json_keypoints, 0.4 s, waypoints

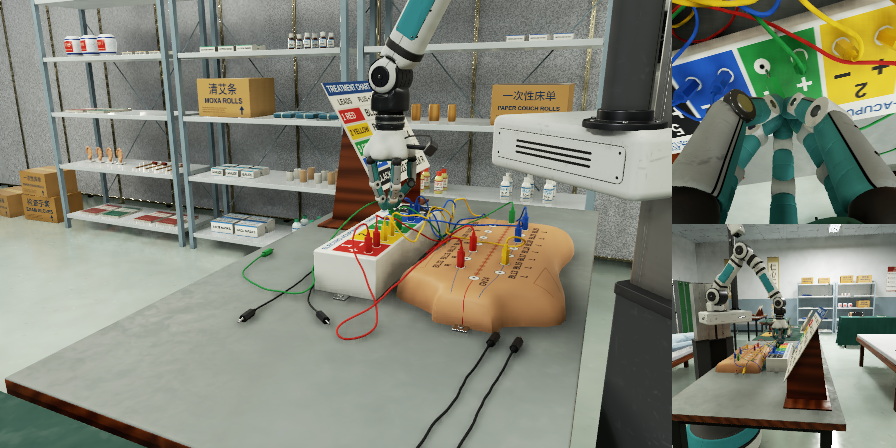R 447 264 133, 0 0 -100, 40 92 0, 5, tips 0 -12 147, 7 -3 147, 6 8 151, -7 8 151, -7 -3 146. Base. Camera -567 714 395, 91 -30 -27, -32 -95 -1
{"arm": {"points": [446.5, 263.5, 252.9, 441.7, 251.9, 132.8, 451.8, 275.3, 132.9], "thumb": [0.0, -12.3, 147.0], "index": [7.3, -3.2, 146.8], "middle": [6.0, 7.5, 150.6], "ring": [-6.8, 7.7, 150.5], "little": [-7.4, -3.0, 146.3]}, "base": [0.0, 0.0, 0.000]}

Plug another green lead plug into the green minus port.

{"arm": {"points": [444.8, 261.3, 250.3, 441.0, 252.3, 130.3, 448.9, 270.6, 130.3], "thumb": [0.0, -6.0, 143.7], "index": [-0.9, 0.4, 141.9], "middle": [-2.2, -3.2, 142.3], "ring": [2.9, -3.9, 142.6], "little": [0.0, -0.5, 142.0]}}
